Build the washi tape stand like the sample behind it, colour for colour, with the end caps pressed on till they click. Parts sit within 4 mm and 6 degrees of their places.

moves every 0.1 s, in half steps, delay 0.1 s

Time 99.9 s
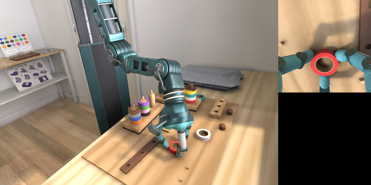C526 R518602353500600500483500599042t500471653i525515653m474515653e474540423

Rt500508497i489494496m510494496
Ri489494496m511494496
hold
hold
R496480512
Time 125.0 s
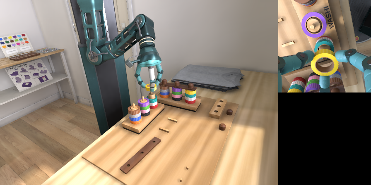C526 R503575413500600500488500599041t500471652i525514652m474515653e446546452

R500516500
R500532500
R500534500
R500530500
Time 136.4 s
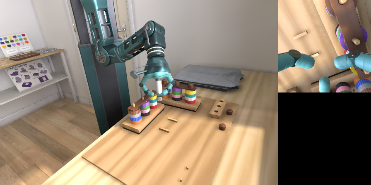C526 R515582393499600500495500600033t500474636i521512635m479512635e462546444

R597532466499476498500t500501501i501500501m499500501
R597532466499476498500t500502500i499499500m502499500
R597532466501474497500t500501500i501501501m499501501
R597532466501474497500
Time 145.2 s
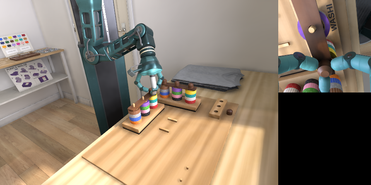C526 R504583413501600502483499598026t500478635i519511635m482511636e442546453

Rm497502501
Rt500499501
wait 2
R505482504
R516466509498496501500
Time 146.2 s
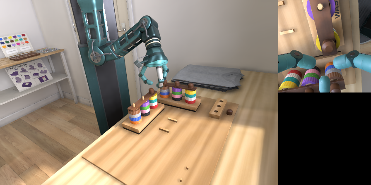C526 R514575419500600500475500597032t500476636i521512636m479512636e454547448

R562478535502484499500
R543484524502490499500
R521492513
hold
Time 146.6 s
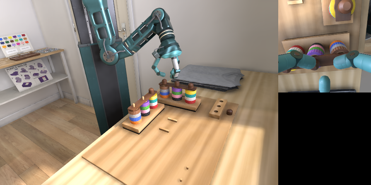C526 R526571425500600500466500594032t500476636i521512636m479512637e463546447

hold
hold
R500500500500498500500
hold
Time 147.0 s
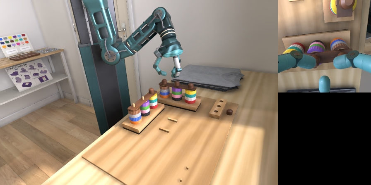C526 R526571425500600501466499594032t500476636i521512636m479512637e463546447

R500500500500500500500t500493506i506504506m494503506
Rt500476515i522513516m478513516
Rt500458517i537521517m463521517
Rt500455510i543525509m457525509
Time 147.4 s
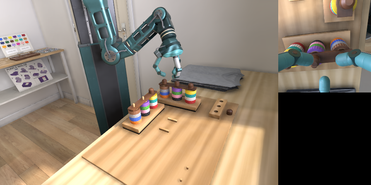C526 R526571425500600501465499594063t500460648i535520648m465520649e463546447

Rt500466501i528516501m472516501
Rt500481497i516509497m484509497
hold
Rt500497499i504502499
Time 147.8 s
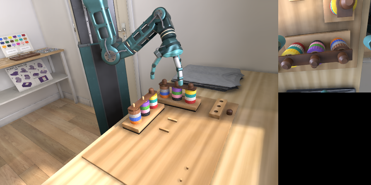C526 R526571425500600501465499594147t500418653i570541653m429541653e463546447

hold
hold
R514500507500496500500t500506500i497498500m502499500
R529502514500494500500t500512500i492495500m507496500
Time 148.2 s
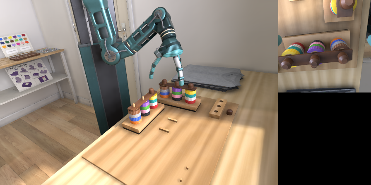C526 R526571426500600501465499594147t500416652i573542652m428542653e464546447

R535502520500492500500t500512500i489494500m510494500
R536500521499492498500t500509500i490494500m510494500
R535500520499492498500t500506500i490494500m509495500
R533502521500492500500t500504500i490494500m510494500
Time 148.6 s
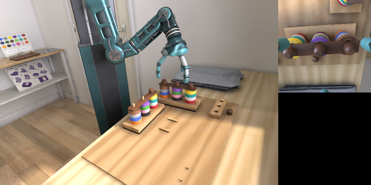C526 R534571430500600500460500591123t500430653i561535653m439535653e470545448

R535502520500492500500t500504500i490494500m510494500
R535502520500490500500t500506500i490494500m510494500
R534506518502492499500t500508500i490494500m510494500
R528514517502492499500t500508500i490494500m510494500
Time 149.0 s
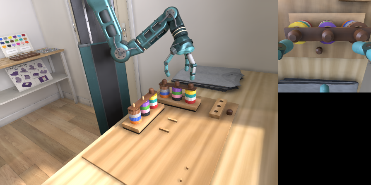C526 R542572434500600500453500589100t500437653i548528652m451528653e475544449

R525524515t500508500i490494500m510494500
R519530511500496500500t500508500i490494500m510494500
R516532509500496500500t500509500i490494500m511494500
R514530507500496500500t500510500i489494500m511494500
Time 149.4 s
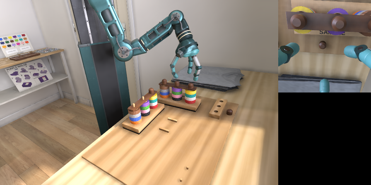C526 R547577437500600500450500587074t500447653i536521653m463521653e477544449

R509518506t500512500i489494500m511494500
R504512502t500512500i490494500m510494500
R500536500t500512500i495497500m505497500
R499566498t500512500i497498500m504498500
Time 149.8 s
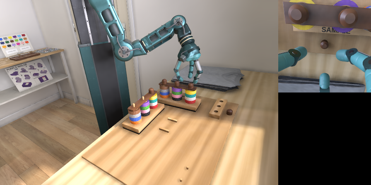C526 R549582438500600500449500586046t500462653i524514653m476514653e476544450

R497566499t500503499i496498498m505497498
R498548501t500510496i485491493m515491493
R500524500t500505500i500500501m500500499
R500508500t500502501i504502502m496502502
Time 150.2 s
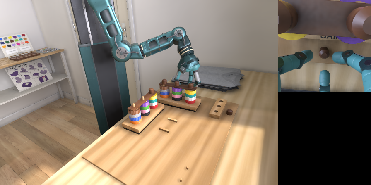C526 R548594438499600500449499586024t500473650i515509649m485509649e474545449

Ri506504503m494504503
Rt500501501i503502501m497502502
R500502500
R500518500
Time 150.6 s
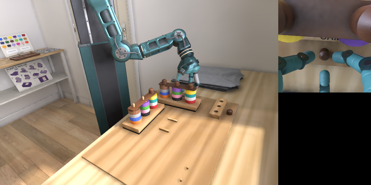C526 R548595438500600500449500586033t500474653i521512652m479512652e474545449

R499532498i499500500m501500500
R499532498t500501500
R500524500
R500512500
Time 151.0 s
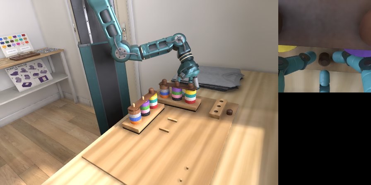C526 R548601438499600500449500586031t500475653i521512652m479512653e473545449

hold
R500500500
Rt500506500i496498500m505497500
hold
Rt500506500i496497500m505497500
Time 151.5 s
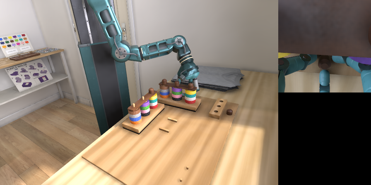C526 R548602438500600500449500586026t500479653i519511653m482511653e473545449

Rt500505500i496497500m505497500
Ri496497500
Rt500503498i497498498m504498498
Rt500506497i493496496m508496496
